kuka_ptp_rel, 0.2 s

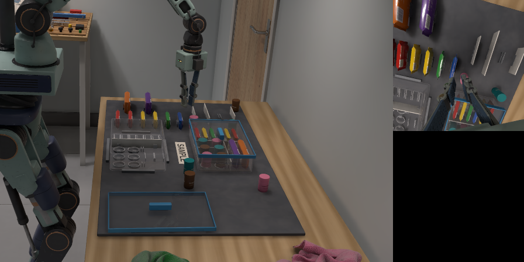R joints -2 43 7 98 -8 40 74, 543 61 114, -1 0 -100, 88 48 -1, 18. Torso joints 407. Base. Camera 298 -1783 822, 14 90 -41, 99 -12 8

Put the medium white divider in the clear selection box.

PTP_REL {A1 -3.77, A2 3.21, A3 -1.76, A4 -6.88, A5 1.97, A6 3.42, A7 8.82}
